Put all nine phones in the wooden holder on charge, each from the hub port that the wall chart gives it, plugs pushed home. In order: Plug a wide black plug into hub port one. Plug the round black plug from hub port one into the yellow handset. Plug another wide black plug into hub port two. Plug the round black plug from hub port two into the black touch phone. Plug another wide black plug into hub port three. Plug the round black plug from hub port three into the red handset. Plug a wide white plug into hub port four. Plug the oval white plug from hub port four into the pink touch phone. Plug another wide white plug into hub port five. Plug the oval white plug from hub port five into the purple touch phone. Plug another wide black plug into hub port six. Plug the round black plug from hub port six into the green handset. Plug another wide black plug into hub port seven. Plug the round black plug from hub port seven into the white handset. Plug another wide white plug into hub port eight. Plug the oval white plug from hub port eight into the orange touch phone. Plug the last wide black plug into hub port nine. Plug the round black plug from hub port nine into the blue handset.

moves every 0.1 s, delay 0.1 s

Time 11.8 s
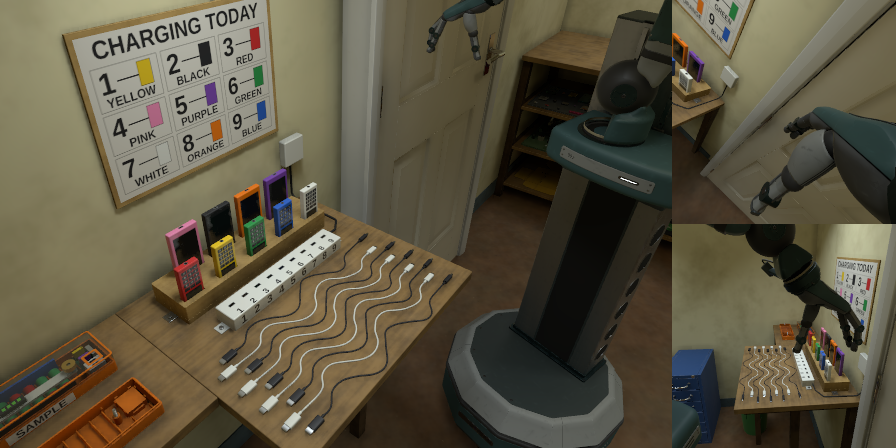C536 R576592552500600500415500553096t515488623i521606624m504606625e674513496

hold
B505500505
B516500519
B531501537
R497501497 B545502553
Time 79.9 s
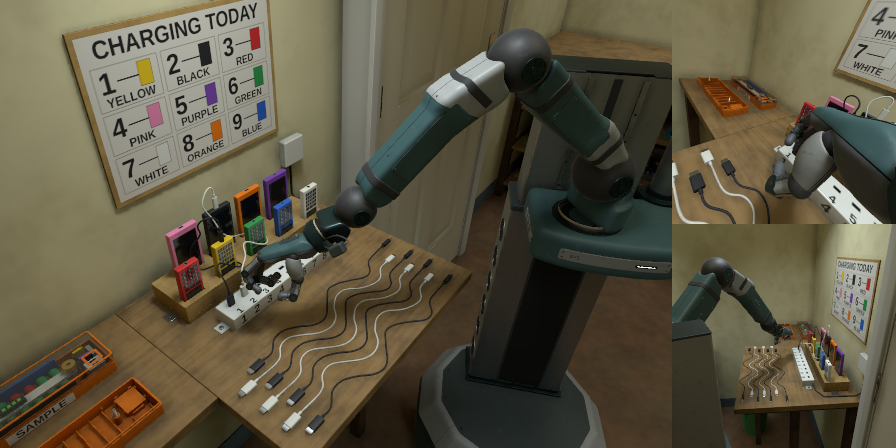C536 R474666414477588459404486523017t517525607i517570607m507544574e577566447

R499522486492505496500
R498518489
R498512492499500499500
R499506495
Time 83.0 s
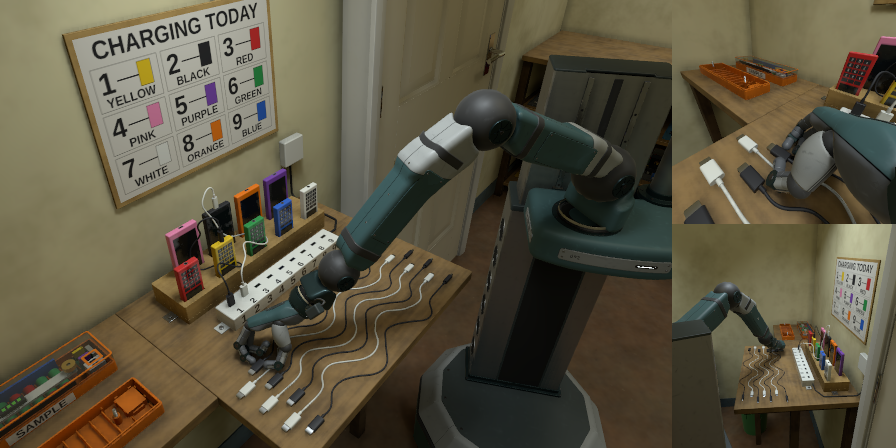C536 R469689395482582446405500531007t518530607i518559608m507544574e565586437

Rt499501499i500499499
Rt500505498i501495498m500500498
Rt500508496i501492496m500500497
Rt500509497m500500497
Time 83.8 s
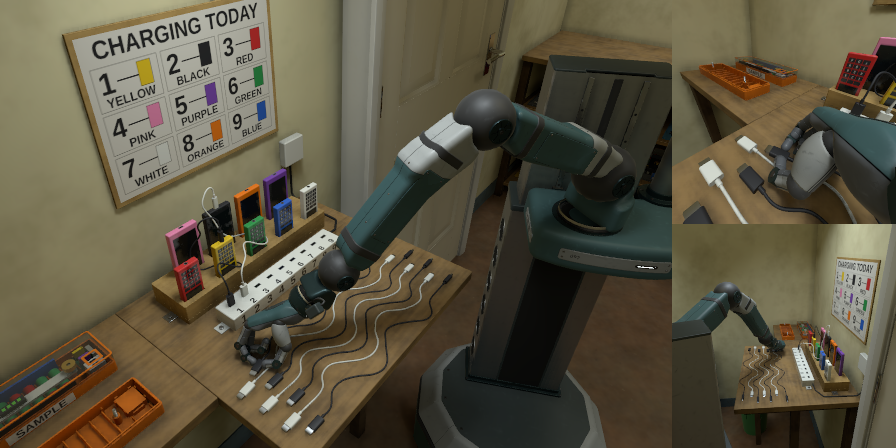C536 R469689395482582446405499531004t518532607i518558609m507544569e565586437

R501501500
R501496500m500500497
R500490500
R500481500t501506497i501493496m500500497
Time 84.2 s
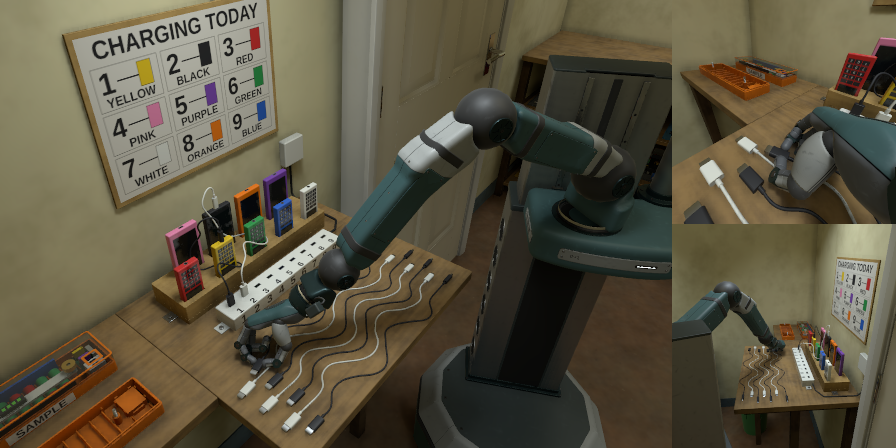C536 R469688395482582446405500531003t517533607i519558609m507544566e566585437

R500475500501499501500t501504498i501495497
R500475502507494504500m500501499
R500478503513488507500t500504498
R500483504518484509500
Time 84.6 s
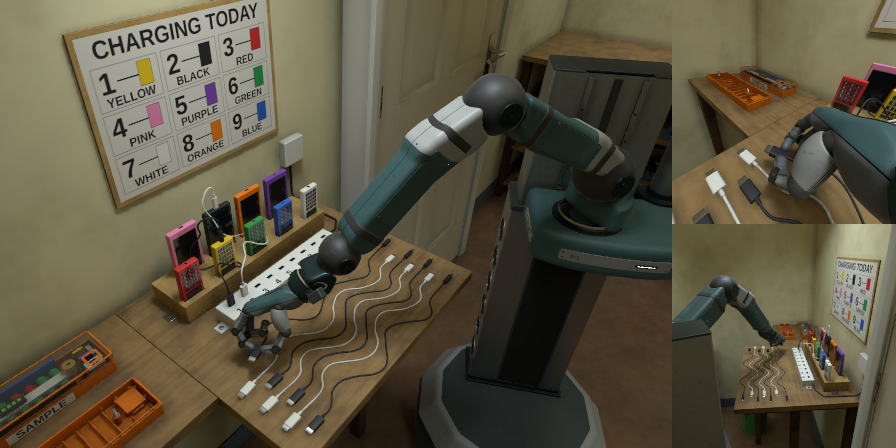C536 R469679396482585450403494525004t518533607i519558609m507545564e569579439

R500487504520482510500
R500488504521481511500
R500489504522481512500
R501490505522482512500
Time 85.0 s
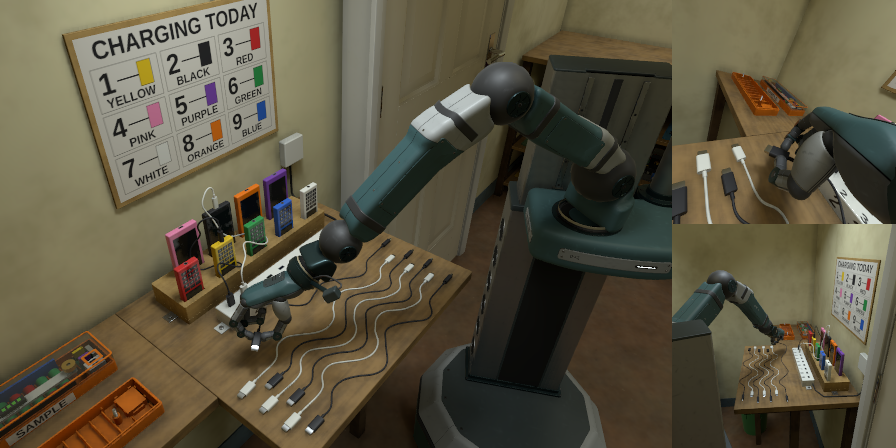C536 R469673398478593472403476495004t518533607i519558609m507545564e571575440

R501491506522482512500
R501492507522483512500
R501493509523483512500
R501494511523484512500
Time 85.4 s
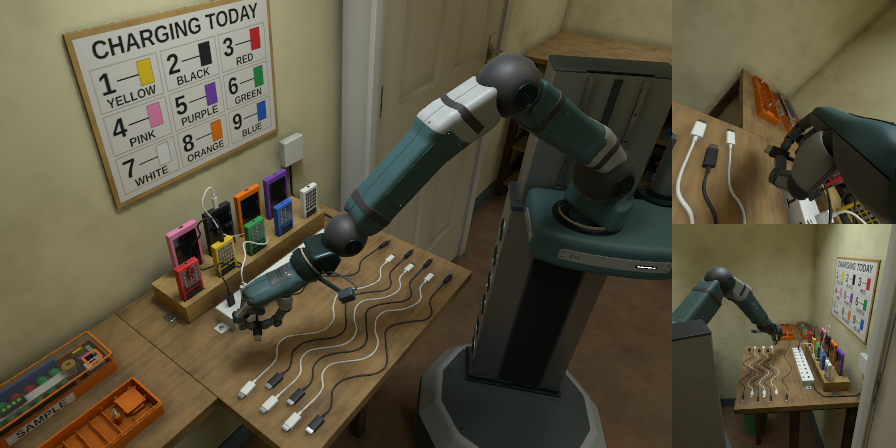C536 R469669402466594495414467461004t518533607i519558609m507545564e573572440

R501494512523484512500
R501495513524485512500
R501496514524485512500
R501497514524486512500
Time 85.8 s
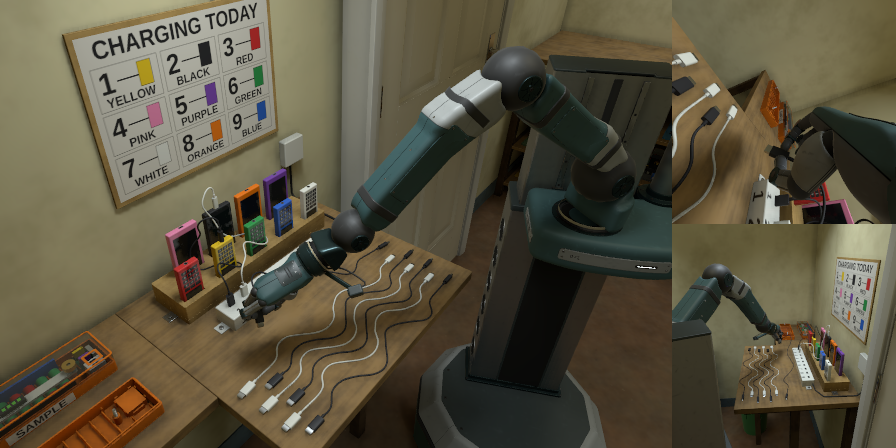C536 R469667408448584517432471433004t518533607i519558609m507545564e575570442

R500497517525487512500
R499497530525489511500
R498499544524493510500
R496501552519498508500
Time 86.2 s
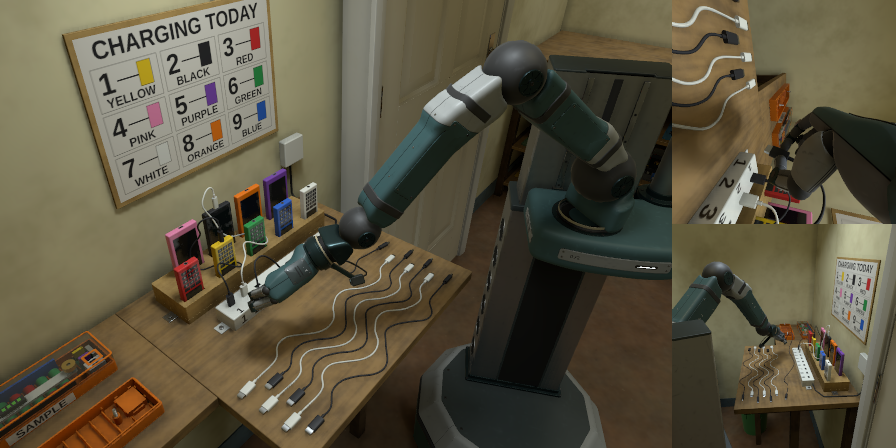C536 R468665418431564533449489415004t518533607i519558609m507545564e576568444

R495504552514501506500
R492509542509503503500t501504498i500494497
R490513529505503501500
R490513518
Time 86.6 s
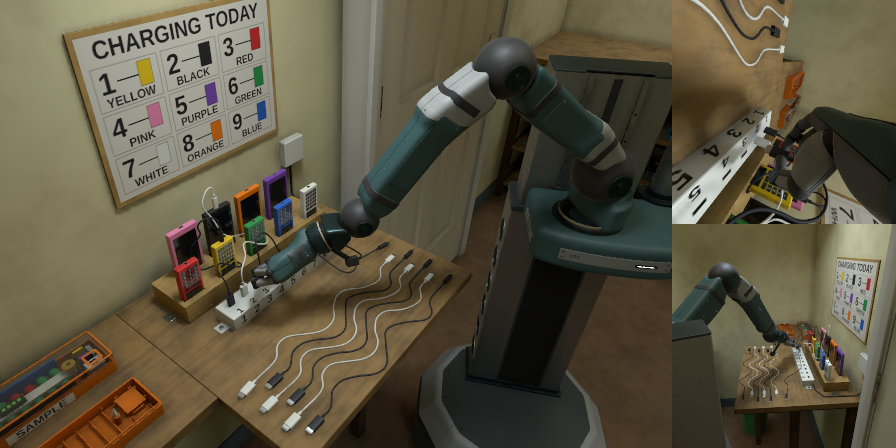C536 R465667437427552544449501414004t518533607i518558609m507545564e574569450

R492511510500502501500
R495506505
hold
hold
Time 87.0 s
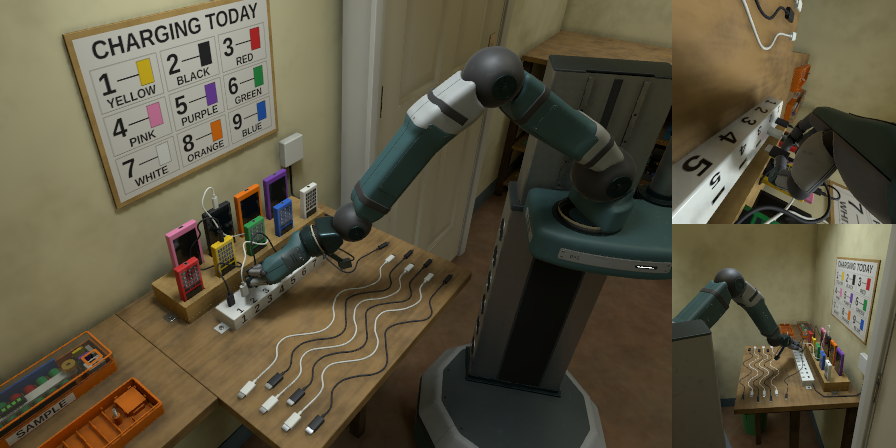C536 R462671441428551546447501415004t518533607i518558609m507545564e570573452

hold
R501502500502499499500
R501505499503499498500
R500506499
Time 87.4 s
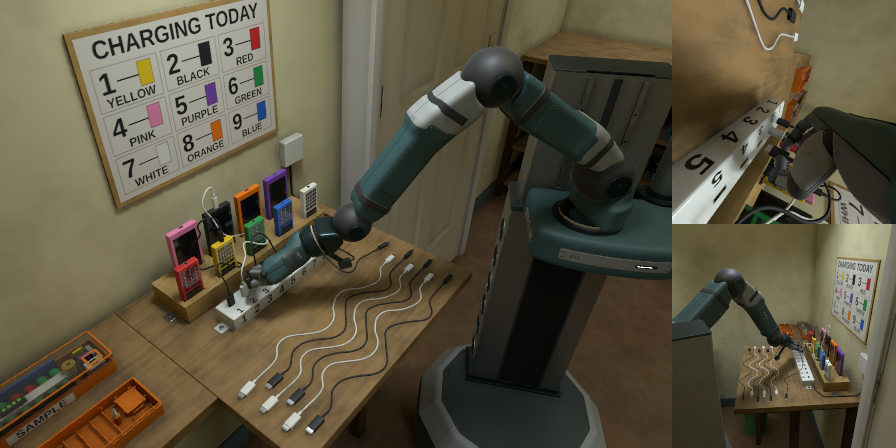C536 R463671441428551546448503415004t518533607i518558609m507545564e570573452

R500506500
R500505500
R500505500
R500504500
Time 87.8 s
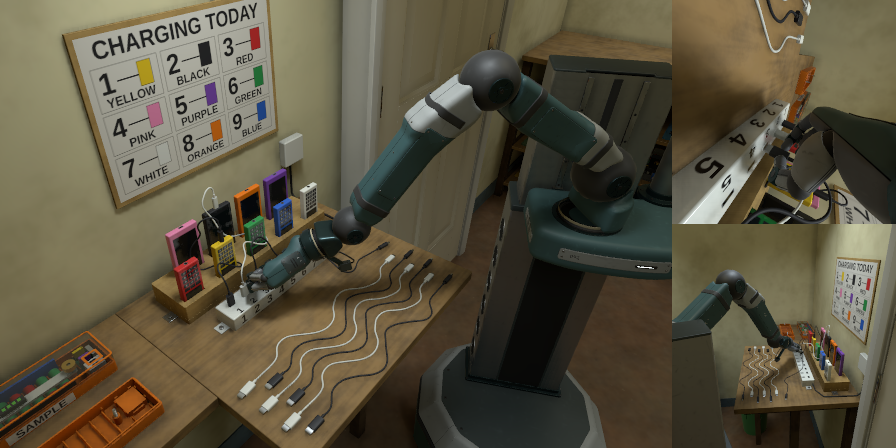C536 R463674441428552546448504415004t518533607i518558609m507545564e569574451

R500504500
R500503500500500499500t500505498
Rt500505497i501493496
Rt500506497i501492496m500500499
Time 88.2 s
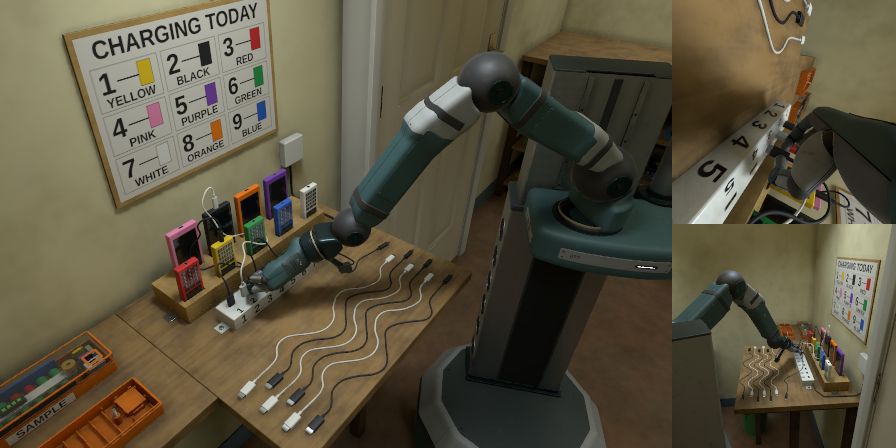C536 R463675441428552546448504415004t518533607i518558609m507545564e569575451

Rt501507496i502491495
Rt501510495i502489494
Rt502516491i504483489m500500501
Rt502520488i504480486
R501505501i505479486m499500500
R501508501t502521487m500500499
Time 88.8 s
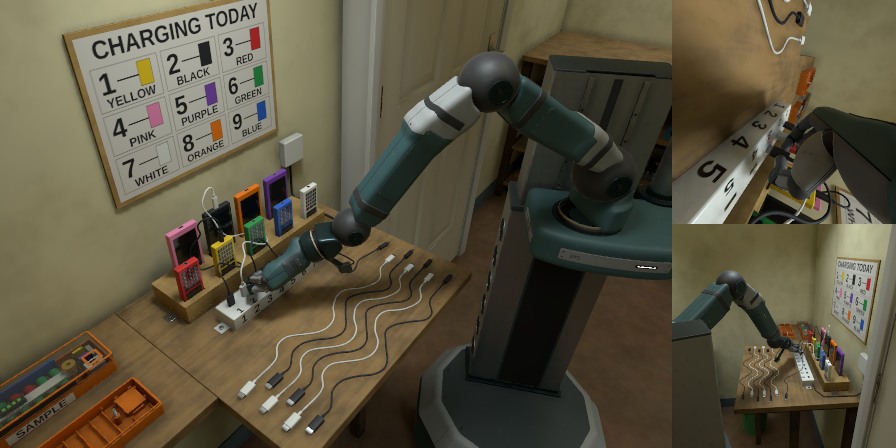C536 R463675441428552546448504415004t518533607i518558609m507545564e569575451

R501511501
R501512502i505479485
R501511502
R501510503
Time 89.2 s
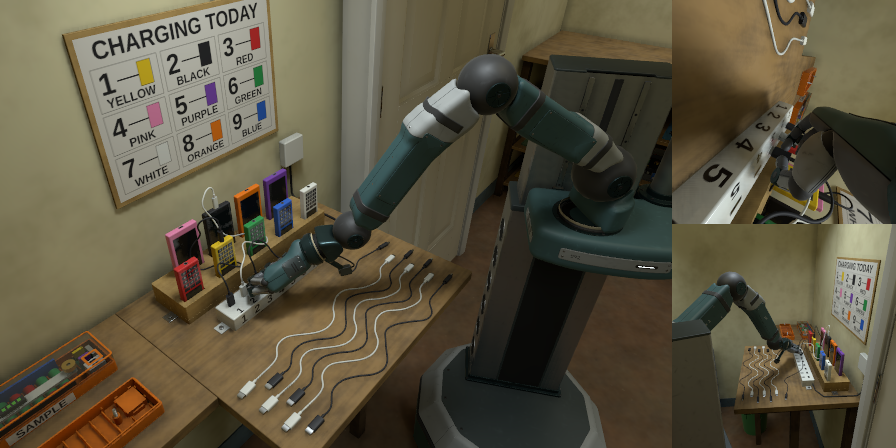C536 R463676441428551546448504415003t516534606i518559609m507545563e568576451

hold
hold
R501503503t504515492i504483489
R501501503t501505498i501494497
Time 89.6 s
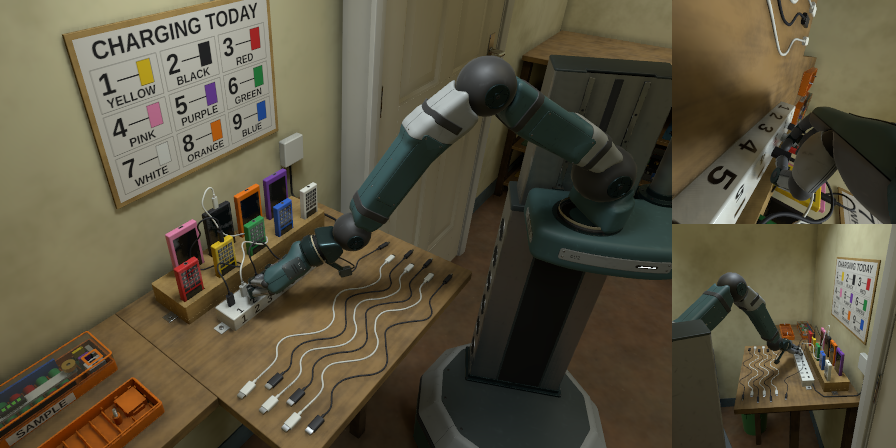C536 R463677441428552546448504415003t516534606i518559609m507545563e568576451

Rt500499500i500501500
R501501502t500496501i500503500
Rt499494502i499505500
Rt500492501i499508499m500499505
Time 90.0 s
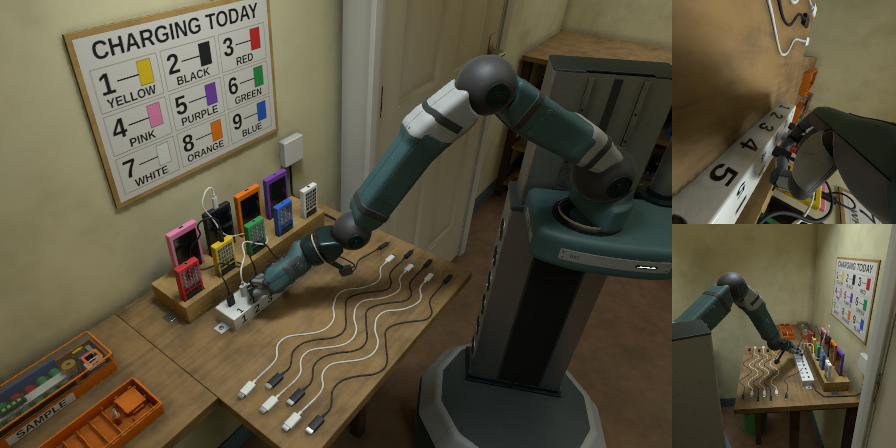C536 R463677441428552547448504415005t516533606i518561610m507545563e568576451

Rt501496499i499508498m500499506
Rt501499499m500500506
R501499499t501502499i500500499m500500506
R512492491500498500500i501497500m500500505
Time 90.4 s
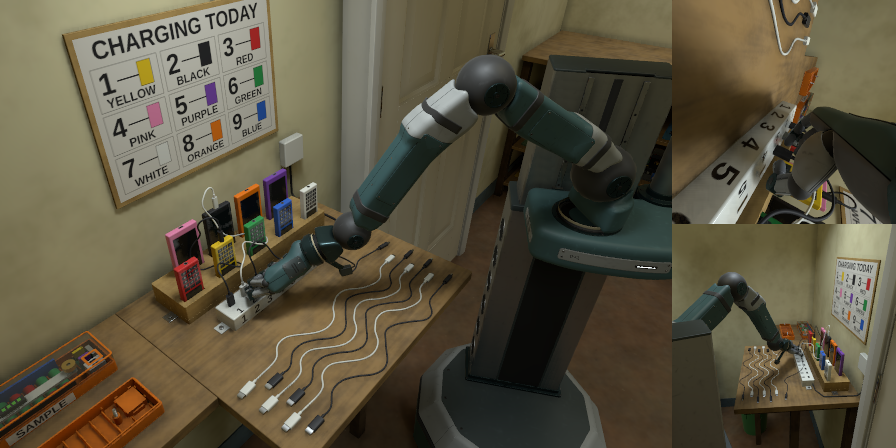C536 R463677442428552547448504415015t517527607i517569608m507544569e568576451

R523486484501496499500i500497500
R530484489507494493500i500498500m500500502
R532486499512493485500
R530491509516492480500
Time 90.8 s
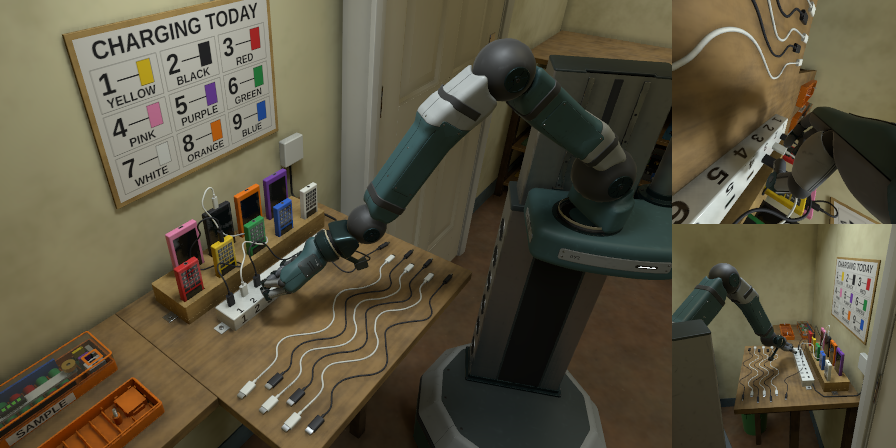C536 R473672437429554545454513412012t517528606i517566608m507544574e573569450

R527495514517491478500
R524498517517490477500
R523498518515490477500
R524498519514489476500
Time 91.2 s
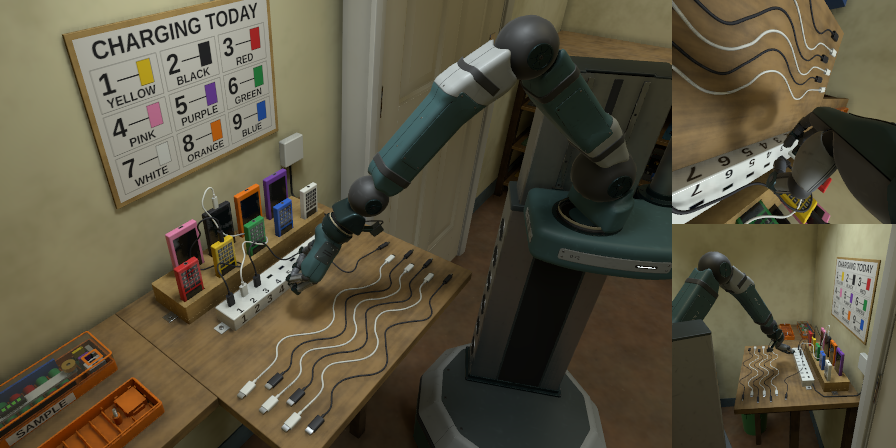C536 R484670443440562550475545414011t517528606i517566608m507544574e581561452

R524498519513488475500
R524498519511487475500
R524498519510487475500
R524498519508486474500
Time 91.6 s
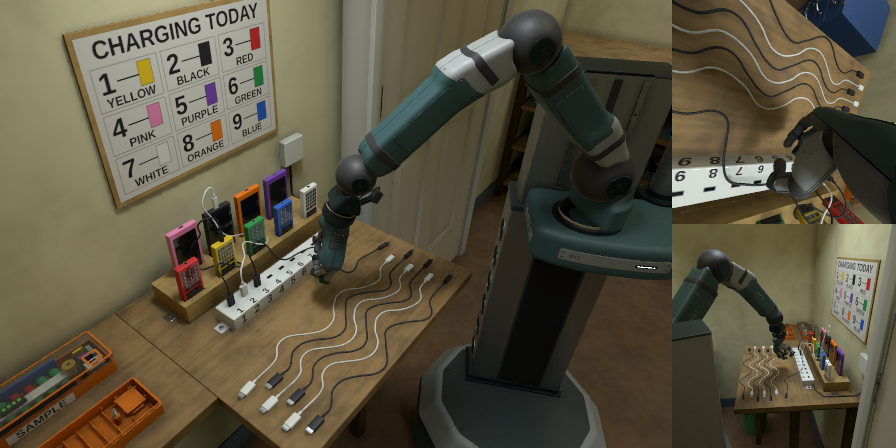C536 R495670450453571552509563423011t517528606i517566608m507544574e583559454

R524498519506486474500
R524498520504487474500
R524499520502487473500
R524499520500487473500
